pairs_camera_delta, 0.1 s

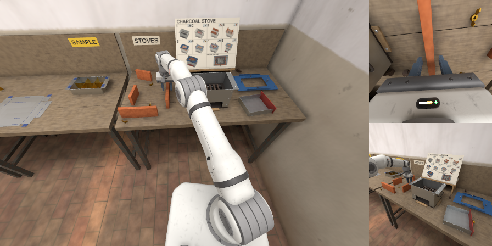R -117 -234 941, -1 51 86, -100 4 -4, 42. Base. Camera 674, 0 -62 -78

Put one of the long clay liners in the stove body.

position x=+0 y=+0 z=+3 rotation rx=+0.1 ry=+0.0 rz=+0.0 | base forward=+0 left=+0 turn_left=+0.0
